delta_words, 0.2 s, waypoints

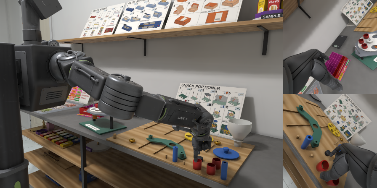R 217 359 742, 0 100 -1, 41 1 91, 37, tips 13 6 105, 12 73 105, 5 37 62, -8 34 55, -18 32 50. L -471 89 1388, 0 100 0, -81 0 -59, 54, tips 13 6 104, 12 -85 105, 5 -36 62, -8 -34 55, -18 -32 50. Base. Camera 420, 0 16 99, 100 -1 0

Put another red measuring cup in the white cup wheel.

R right 1 down 7 close 3t500502500i501496501m500500500r500500499l500500500 L right 0 open 1t500500500i500500500m500500499r500500500l500500500 B500500500
